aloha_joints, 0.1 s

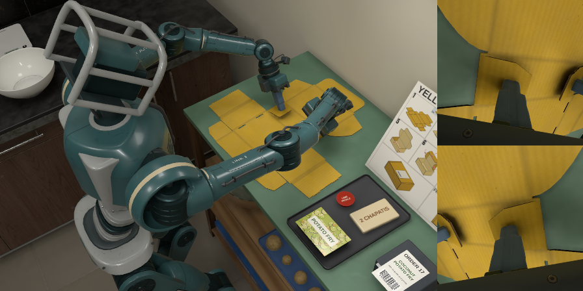R joints 83 4 -107 32 126 -67 16, 615 -22 26, -4 42 -91, 5 -91 -42, 0. L joints 85 23 -107 54 122 -60 24, 603 118 26, 3 -43 -90, 6 -90 43, 0. Torso joints 377. Base. Camera -128 -897 1243, 29 61 -74, 85 -52 -10
[1.491, 0.408, -1.868, 0.951, 2.125, -1.043, 0.423, 0.00, 1.448, 0.062, -1.859, 0.556, 2.199, -1.176, 0.283, 0.00, 0.377, 0.000, 0.000, 0.000]

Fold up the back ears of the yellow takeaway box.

[1.482, 0.401, -1.863, 0.941, 2.122, -1.039, 0.419, 0.01, 1.436, 0.048, -1.854, 0.530, 2.196, -1.176, 0.270, 0.00, 0.377, 0.000, 0.000, 0.000]
